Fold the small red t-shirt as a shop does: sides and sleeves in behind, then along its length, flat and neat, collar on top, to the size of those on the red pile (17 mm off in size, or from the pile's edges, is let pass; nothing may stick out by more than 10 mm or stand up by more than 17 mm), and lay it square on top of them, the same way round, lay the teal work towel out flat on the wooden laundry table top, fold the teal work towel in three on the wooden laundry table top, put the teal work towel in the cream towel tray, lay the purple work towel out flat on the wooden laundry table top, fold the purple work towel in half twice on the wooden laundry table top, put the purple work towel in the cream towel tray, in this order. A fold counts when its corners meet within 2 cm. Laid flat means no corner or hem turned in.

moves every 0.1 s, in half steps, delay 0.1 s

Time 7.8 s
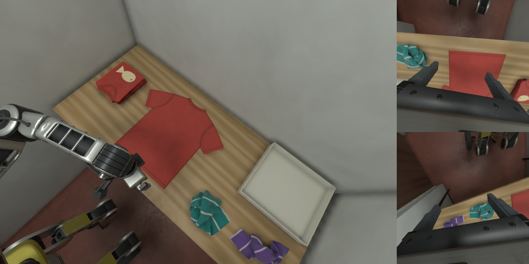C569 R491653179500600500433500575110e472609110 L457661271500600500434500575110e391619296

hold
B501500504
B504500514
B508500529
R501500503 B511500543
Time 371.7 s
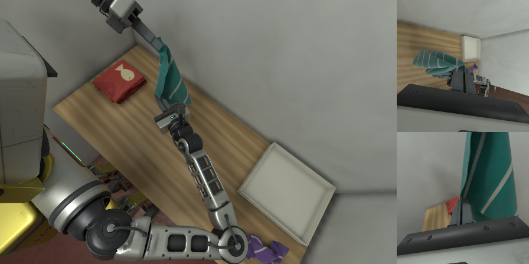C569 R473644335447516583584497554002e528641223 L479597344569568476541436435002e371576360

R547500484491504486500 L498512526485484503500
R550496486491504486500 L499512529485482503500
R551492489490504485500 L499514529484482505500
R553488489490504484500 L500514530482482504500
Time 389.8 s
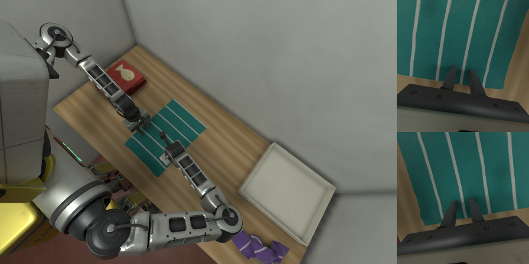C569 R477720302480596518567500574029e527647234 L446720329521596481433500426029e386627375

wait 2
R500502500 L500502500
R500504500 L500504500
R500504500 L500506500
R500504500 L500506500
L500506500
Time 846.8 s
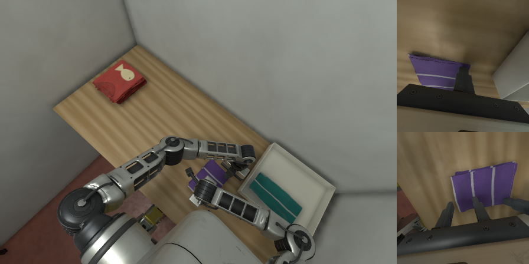C569 R515707258502600503564496577044e577646221 L546720274482594470574493433000e485658290

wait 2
L498508499
L498504499
L500496500
L500486500
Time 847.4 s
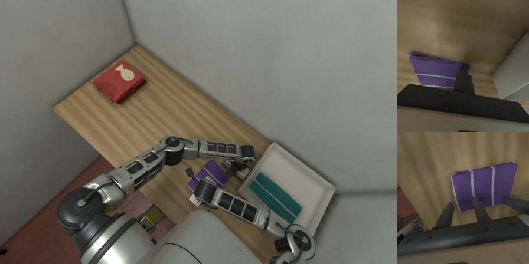C569 R515707258502600503564496577044e577646221 L546720274482594470574493433000e485658290

L501478503
L503476508497500501500
L504478514495502502500
L505482521493504501500
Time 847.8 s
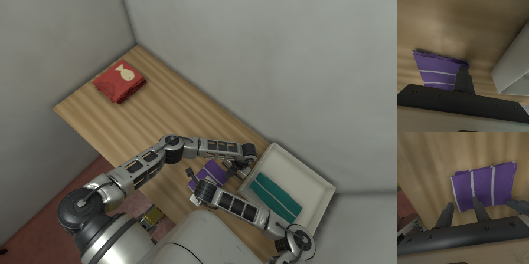C569 R515707258502600503564496577044e577646221 L547716275482593470574493433000e485657291

L505486530490504502500
L504492531490502502500
L503498529492502503500
L502502526492502503500
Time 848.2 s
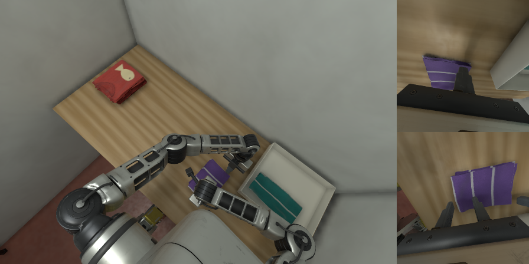C569 R515707258502600503564496577044e577646221 L548713281480591464572489432000e488654291

L503502524495500502500
L500504521495500502500
L501504516
L500504509497500501500
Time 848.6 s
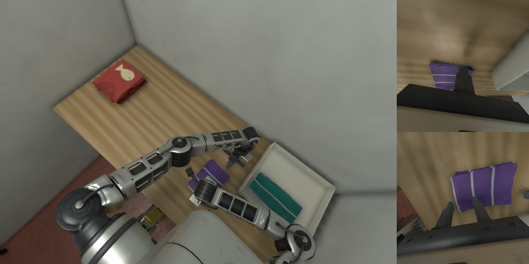C569 R515707258502600503564496577044e577646221 L548714286478589459572486432000e492651287

L500502504
hold
hold
hold
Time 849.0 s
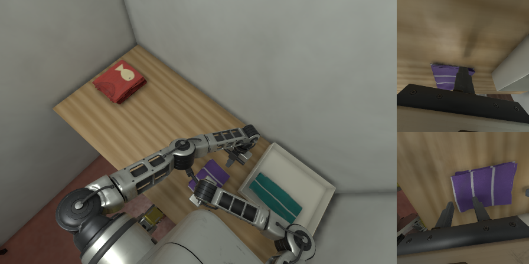C569 R515707258502600503564496577044e577646221 L548714287478588458572486432000e494650285

hold
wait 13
L495496504499494502500
L489494508499488502500
L485494512496484503500
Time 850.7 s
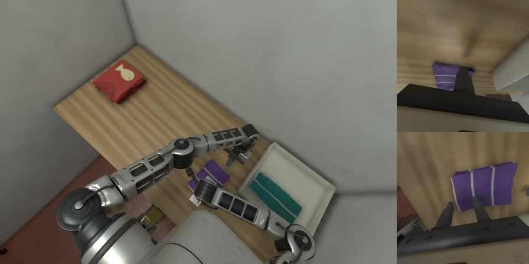C569 R515707258502600503564496577044e577646221 L548714287478588458573486433000e494650286

L482492513494482503500
L482490513494480503500
L481492515495478504500
L478492516495476504500
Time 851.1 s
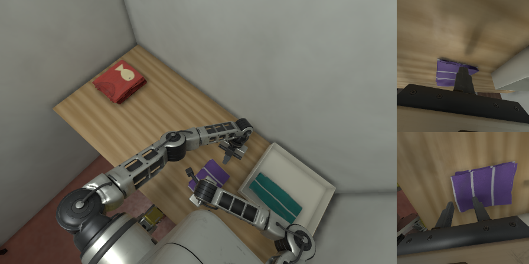C569 R515707258502600503564496577044e577646221 L544712290482586452582486444000e487652293

L476492515494474503500
L476492516494472503500
L476494516493472505500
L474494516493470505500
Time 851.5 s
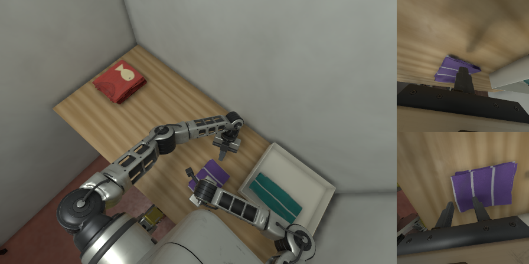C569 R515707258502600503564496577044e577646221 L538710294491583445593487464000e477655299

L472494515493468505500
L472496515492468507500
L475498514492468507500
L473500513491466504500
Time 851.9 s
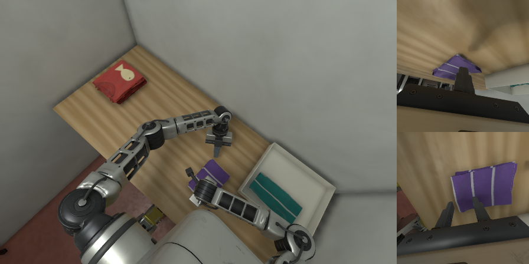C569 R515707258502600503564496577044e577646221 L532709297501580440599490488000e466658304

L472500510490466502500
L471502507491466500500
L470504505491466500500
L467506503491466500500e428526496
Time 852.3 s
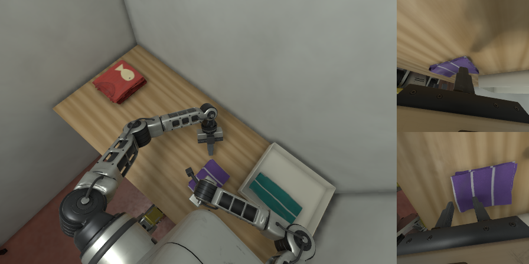C569 R515707258502600503564496577044e577646221 L527709299514576437599491511000e453662306

L467508498491466500500
L466510496491468500500
L465510493491468500500
L466510491491470500500
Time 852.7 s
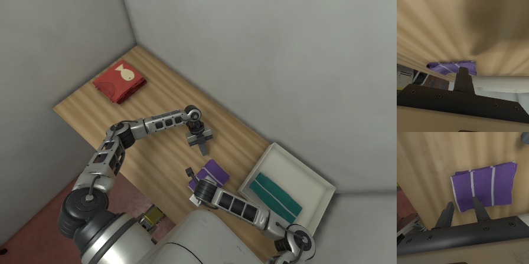C569 R515707258502600503564496577044e577646221 L520711299530572438593493536000e437666305

L467510489491470500500
L468512488491472500500
L468514488494474499500
L472514490494476499500
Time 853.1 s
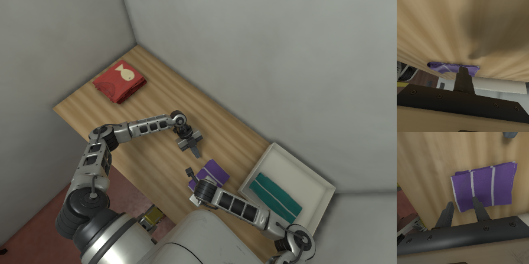C569 R515707258502600503564496577044e577646221 L512714296545568442581496559000e422668302

L473512488494478499500
L475512487494480499500
L479512489496482500500
L481510490496484500500
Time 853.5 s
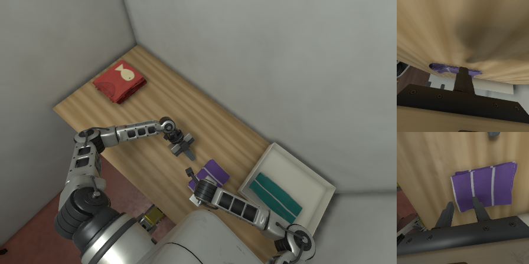C569 R515707258502600503564496577044e577646221 L506717294555565448570498572000e411667298

L484508492496486500500
L489506494497492501500
hold
L500500500
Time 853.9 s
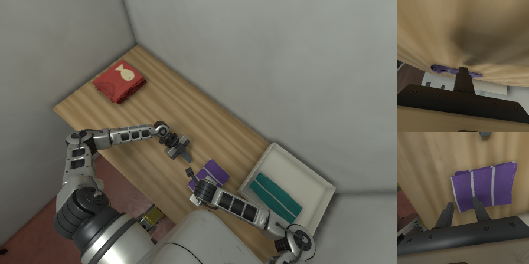C569 R515707258502600503564496577044e577646221 L503718292559564451564500577000e405666296

hold
R500500500501500498504
R498506499498502495500
R496510498495506488508
R496516498495510484500
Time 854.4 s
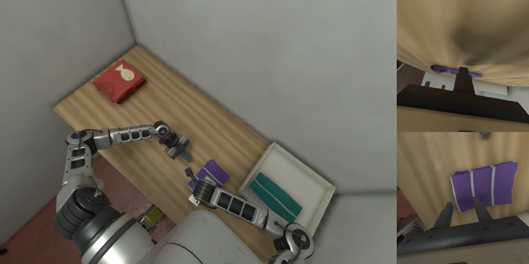C569 R515707258505600502564495576052e576646222 L503718292559565451564500577000e405666296

R496520498496510482504
R496522498495508484500
R498524499497506485500
R498526499498504490500
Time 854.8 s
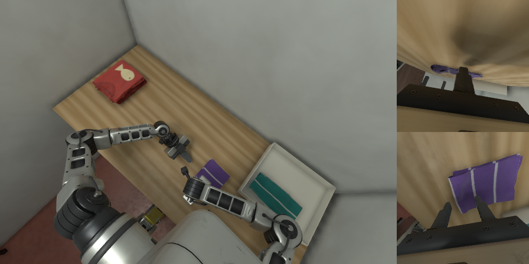C569 R514712258517598498569489572056e569647227 L503718292559565451564500577000e405666296

R498526499501502494500
R502524501502502496500
R501522503
R503518504
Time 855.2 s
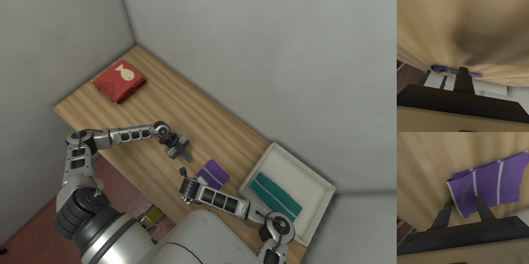C569 R514717258522598498569486571056e566650229 L503718292559565451564500577000e405666296

R501514503501500498497
R504510502
R503504504500500500497
R506500505502500501500
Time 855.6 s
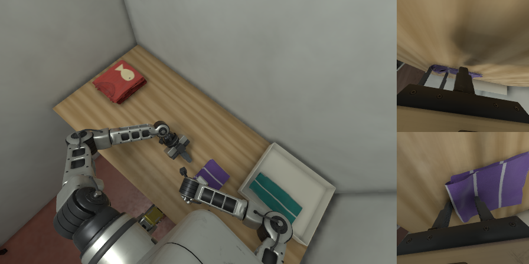C569 R514720258523597498569485571053e565651229 L503718292559564451564500577000e405666296

R506500505504500497500
R506498505505500496500
R504494505505498494496
R503490504509500491500
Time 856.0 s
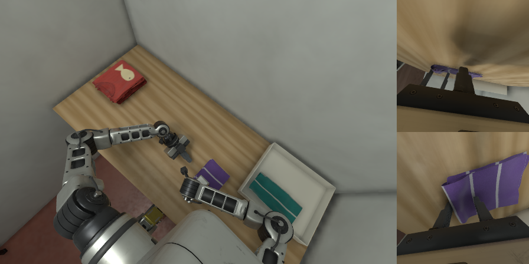C569 R516720259525597501569482570046e566651229 L503718292559564451564500577000e405666296

R503488504513500489500
R503486504514500487500
R503486504514500487496
R502488501513500489500
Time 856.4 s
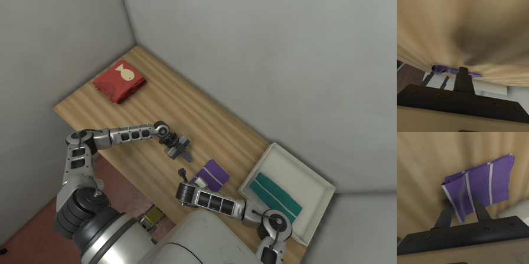C569 R516717260533594509567470568042e564649230 L503718292559564451564500577000e405666296

R504490502510500489500
R503492504510500489500
R501494503509500491500
R502496501505500494500
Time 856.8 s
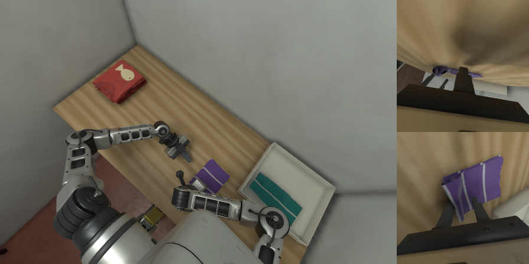C569 R517715261539590516564460565042e562648232 L503718292559564451564500577000e405666296

R502498501501500498497
hold
R500500500500500500500
hold
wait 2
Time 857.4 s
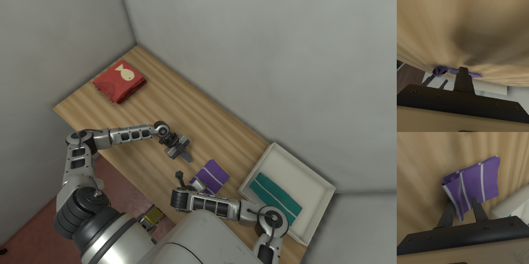C569 R517715261542589518563457564039e562648233 L503718292559564451564500577000e405666296

R503498504495500504500
R507498508491500509497
R509498509491500509500
R508498506491500509496
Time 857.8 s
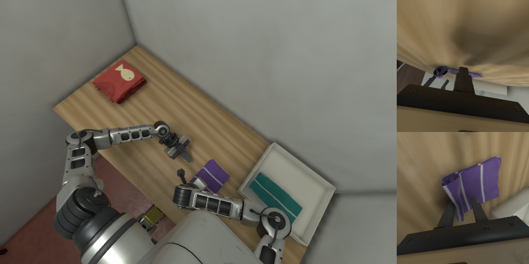C569 R518714262538591515565462566036e563647232 L503718292559564451564500577000e405666296

R506502505490500511500
R506508505490500511500
R504514502490500511500
R500516500491500509495
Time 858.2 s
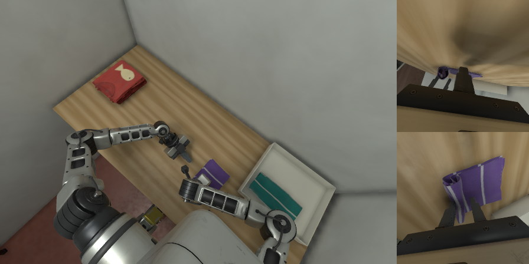C569 R519715263531595508567472569034e566647230 L503718292559564451564500577000e405666296

R500518500492500507500
R500518500492500507497
R500514500
R500510500
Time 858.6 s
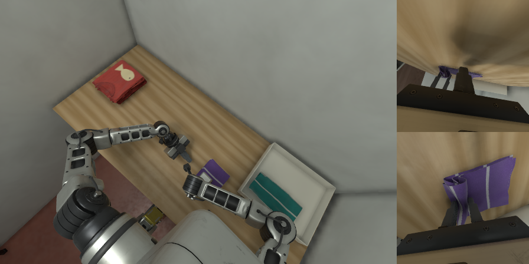C569 R519719263526597502569480570026e567649229 L503718292559565451564500577000e405666296

hold
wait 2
R500500500
R500498500499500502504
R500490500495500504500
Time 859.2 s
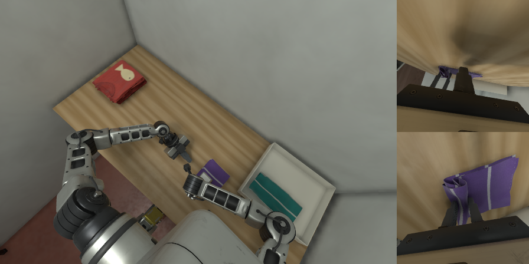C569 R519720263526597502568480570026e566649229 L503718292559564451564500577000e405666296

R502484501494500508504
R503484504493500510500
R504484505491500509503
R506484505491500509500
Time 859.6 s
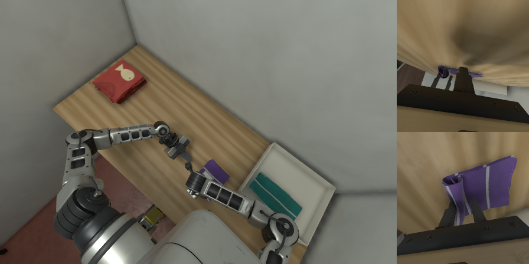C569 R519717263521598498569487571034e568648228 L503718292559564451564500577000e405666296

R509484509490500511500
R511486510488500510500
R511488510489500508500
R511492510491500509500
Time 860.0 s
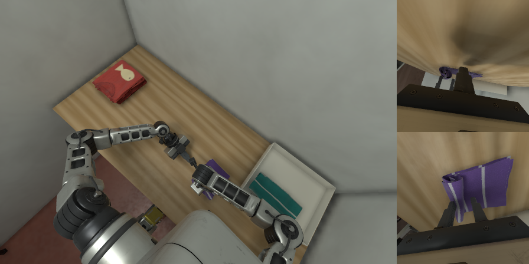C569 R521714265514599490570497572037e570647227 L503718292559565451564500577000e405666296

R509494509494500508500
hold
R500498500499500502500
hold
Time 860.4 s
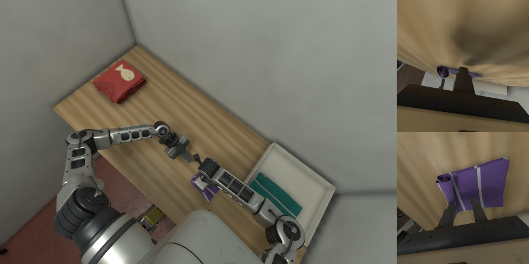C569 R523712267509598485570505572037e570646227 L503718292559565451564500577000e405666296

hold
hold
hold
R496498495504500497503
R491494491507500495506
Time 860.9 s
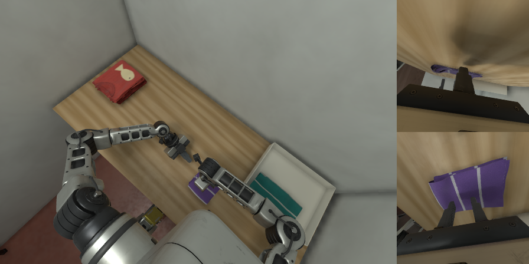C569 R523712267508599485570505572037e571646227 L503718292559564451564500577000e405666296

R487494486508500493500
R485494485511500492504
R483494484513500493500
R484496483515500492505
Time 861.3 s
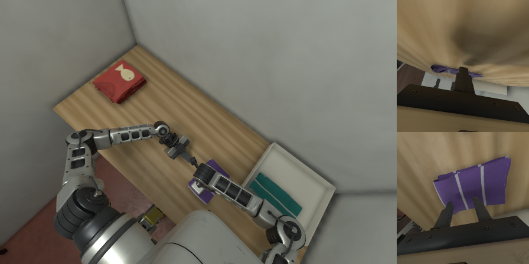C569 R520711264513599492570497572047e571646227 L503718292559564451564500577000e405666296

R484498483515500492500
R482502484518500491506
R482506484518498491500
R484512483518498491503
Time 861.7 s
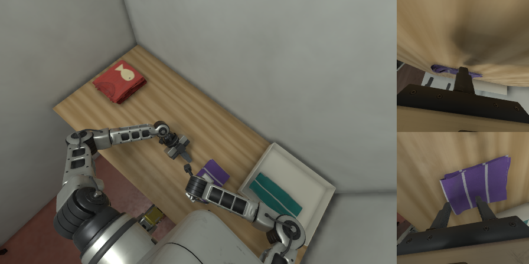C569 R517711260519598504569484570058e570646227 L503718292559564451564500577000e405666296

R489516487515498492500
R493518492512500495500
R498520499507500495500
R500520500505500496500
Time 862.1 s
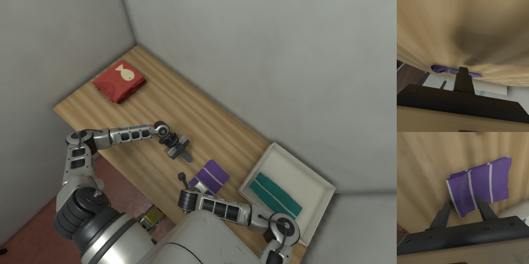C569 R514713258524596514567473569061e568648228 L503718292559564451564500577000e405666296

R502518501
R502516501503500499497
R504512505505500496500
R505504507505500494497
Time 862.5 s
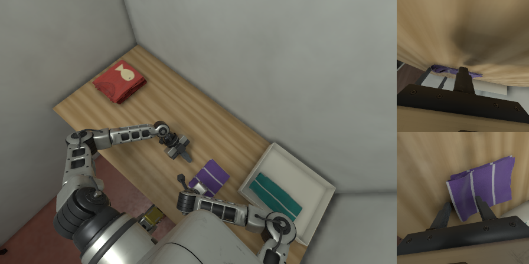C569 R514718258526595518567469568058e567650228 L503718292559564451564500577000e405666296

R505498507506500492500
R504496505509500491497
R505496503513500489500
R504494505514500487497
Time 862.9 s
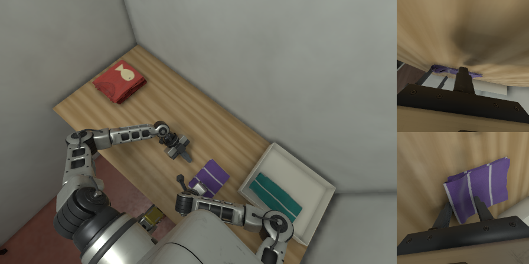C569 R515718259532592523565461566052e565650229 L503718292559565451564500577000e405666296

R503494504512500486500
R503494504511500488497e482490518
R503496504513500489500
R504498505512500490497
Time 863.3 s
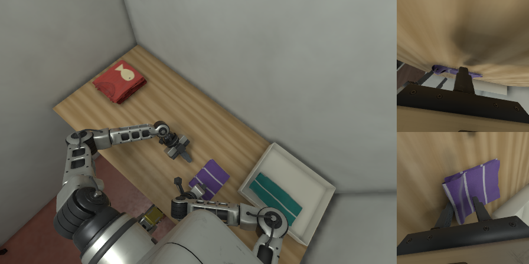C569 R516717260540587530561451562046e562649232 L503718292559564451564500577000e405666296

R504502505506500492500
R506504505505500496497
R508504506
R508502506
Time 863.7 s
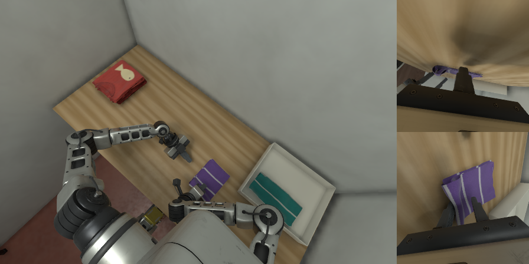C569 R517717261545581537557442558040e560649234 L503718292559564451564500577000e405666296

R504502505
hold
hold
hold
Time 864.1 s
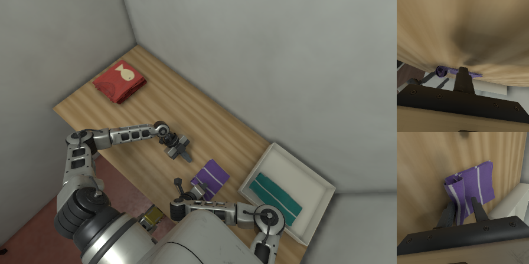C569 R518718262545581537557442558040e560648233 L503718292559565451564500577000e405666296

hold
R498502499495500502494
R498504499492502503500
R497504496491502504494
R496504495491502504500
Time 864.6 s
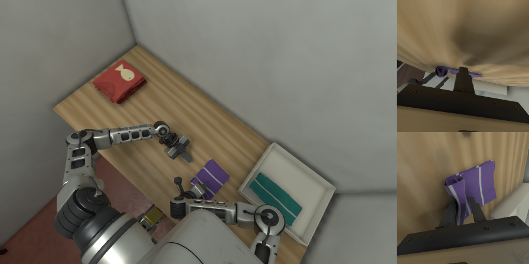C569 R518718262544583533558445560029e561648233 L503718292559564451564500577000e405666296

R496504495493502501494
R496504495496502498500
R497504496497502496494
R497502496497504496500
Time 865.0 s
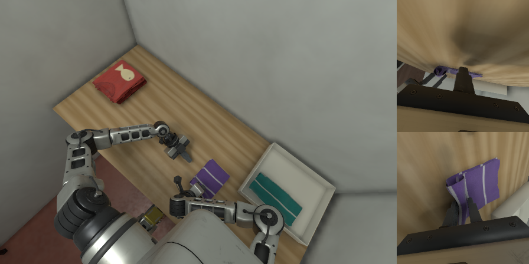C569 R517719261544585529560448561023e560649233 L503718292559564451564500577000e405666296

R496502495496504498494
R495502497496502498500
R498502499497502496496
R500500500497502496500
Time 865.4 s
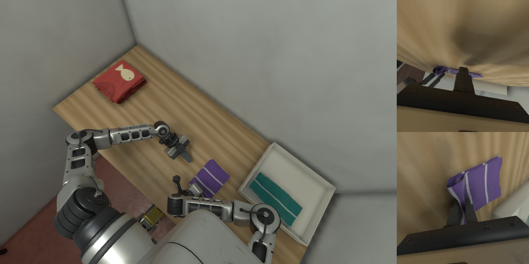C569 R516719260547584526560448561010e558650234 L503718292559565451564500577000e405666296

R500498500498502499497
R500498500500500500500
R500500500500500500497
hold
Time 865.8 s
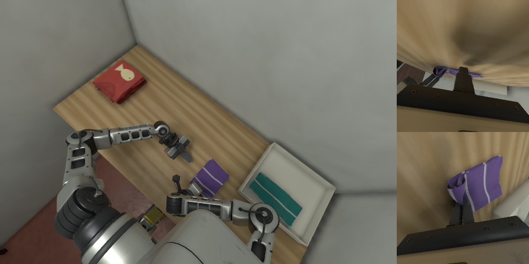C569 R516719260548584525560448561003e557650234 L503718292559564451564500577000e405666296

hold
R500500500500500500504
hold
hold
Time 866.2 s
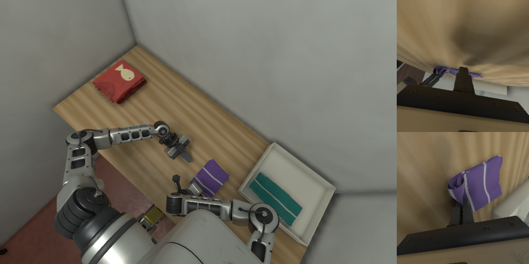C569 R516719260548584524560448561004e557650235 L503718292559564451564500577000e405666296

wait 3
R504492502496500503500
R504482505495500506500
R505474507491500509500
R509472509490500511500
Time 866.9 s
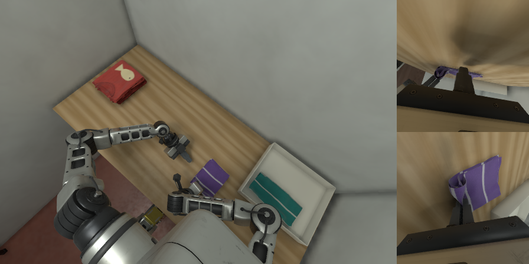C569 R517717260546586523561451562003e559649234 L503718292559564451564500577000e405666296

R510468512490500511500
R511464513489500512500
R515462515486500513500
R518462518486500513500
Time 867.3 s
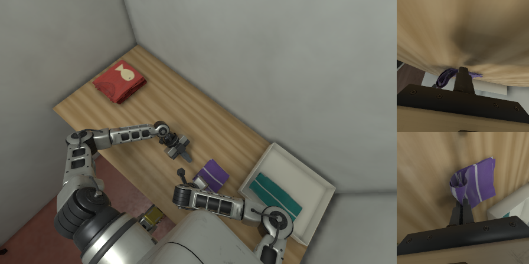C569 R518711262540590517564459565003e564644233 L503718292559564451564500577000e405666296

R520462522486500513500
R522462523485500515500
R523462526486500513500
R523464526487500511500
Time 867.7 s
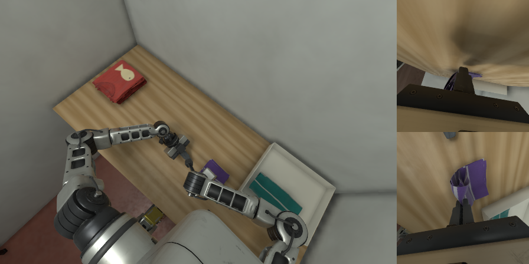C569 R523702267529595506568475569003e570639230 L503718292559564451564500577000e405666296

R523466526488500510500
R525468525490500511500
R525472525491500509500
R524476524492500507500
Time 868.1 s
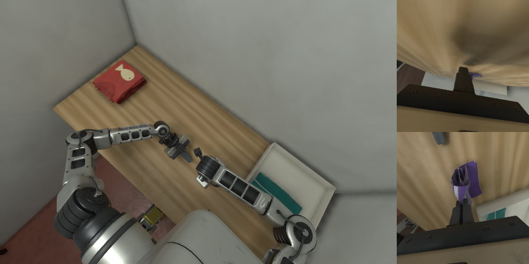C569 R527695272522598498569486571003e572635229 L503718292559564451564500577000e405666296

R520478522495500506500
R518480521495500504500
R516484517496500503500
R512488515496500503500
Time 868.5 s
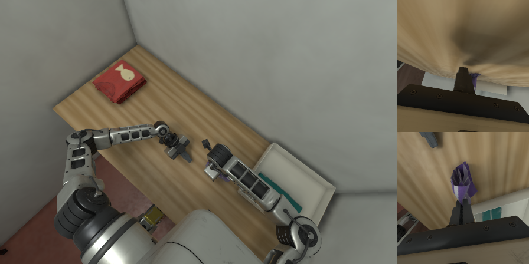C569 R533689278516598492570494571003e573633229 L503718292559565451564500577000e405666296

R507494508
hold
hold
hold
